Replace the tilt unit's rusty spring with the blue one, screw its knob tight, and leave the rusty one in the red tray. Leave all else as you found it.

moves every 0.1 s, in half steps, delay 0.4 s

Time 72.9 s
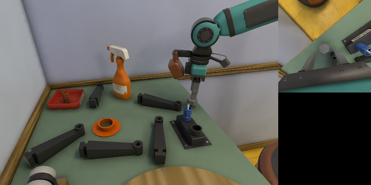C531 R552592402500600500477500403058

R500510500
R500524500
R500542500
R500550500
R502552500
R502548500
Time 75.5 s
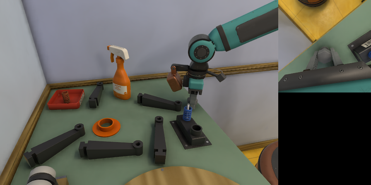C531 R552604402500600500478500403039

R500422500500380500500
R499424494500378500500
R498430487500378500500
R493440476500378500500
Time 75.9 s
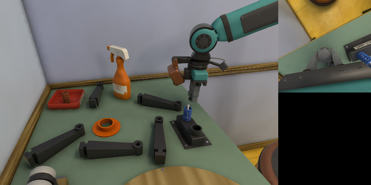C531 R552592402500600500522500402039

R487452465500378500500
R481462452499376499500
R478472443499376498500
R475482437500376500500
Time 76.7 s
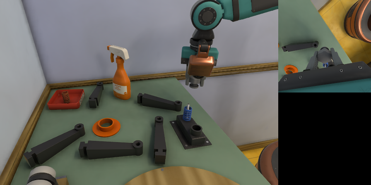C531 R548577391500600500600500506039

R476502439500380500500
R478504444498386499500
R482508452499400498500
R487512468498432501500
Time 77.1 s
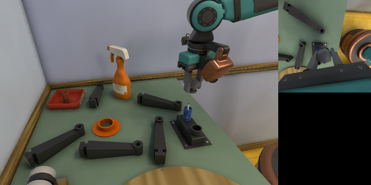C531 R543576380500600500572500569039

R495514483
R500510494
R502504499500498500500
hold
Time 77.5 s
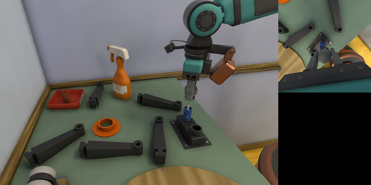C531 R540578373501600500530500595039

hold
hold
R502500499
R502502499
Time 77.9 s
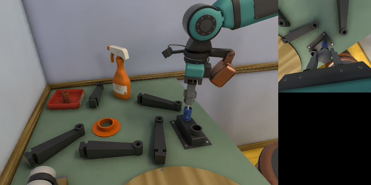C531 R540580372500600500525500597039

R502506499
R502510501
R502512501
R502512499
R502510499
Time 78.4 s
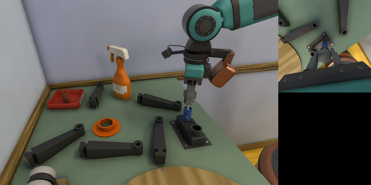C531 R540580372500600500525500597039

R502510499
R502508499
R502506499
hold
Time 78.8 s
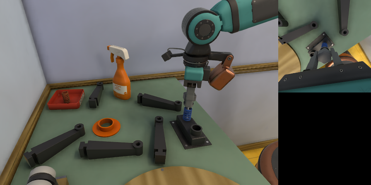C531 R540583372500600500525500597039

hold
R500502500500546500500
R500502500500592500500
R500502500500632500500
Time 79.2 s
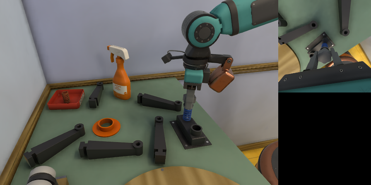C531 R540584373500600500525500597039

R500504500500644500500
R500504500500646500500
R502504501500648500500
R502504501500648500500
R502504501500648500500
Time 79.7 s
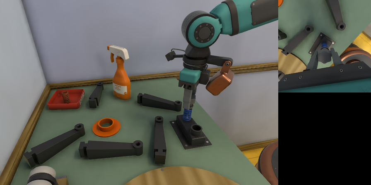C531 R540584372500600500568500573039

R502504500500648500500
R502504500500646500500
R502504499500648500500
R502504499500646500500
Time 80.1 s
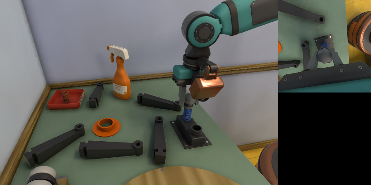C531 R540584372500600500600500499039

R501504501500648500500
R502504501500648500500
R502504501500648500500
R502504500500648500500
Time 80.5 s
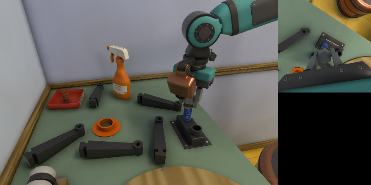C531 R540584372500600500566500425039

R502504500500646500500
R502504500500646500500
R502504499500648500500
R502504499500648500500
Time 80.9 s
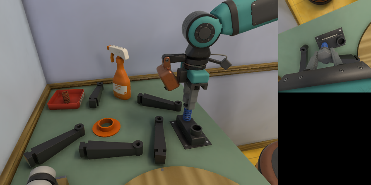C531 R540584373500600500479500402039

R503504500500648500500
R502504501500648500500
R502504501500648500500
R502504500500648500500
